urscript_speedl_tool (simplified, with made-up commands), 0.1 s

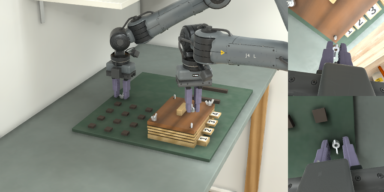R -87 711 1590, 0 100 0, -91 0 41, 28. L 136 599 1248, 0 100 0, 100 0 9, 14. Base. Camera 737, 0 41 91, 100 1 0

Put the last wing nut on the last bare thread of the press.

right: speedl(in_tool([0.000, 0.000, 0.000, 0.00, 0.00, 0.00]), a=5)
right: rq_move(229)
left: speedl(in_tool([0.000, 0.000, 0.000, 0.00, 0.00, 0.00]), a=5)
left: rq_move(232)
set_base([0.000, 0.000, 0.00])
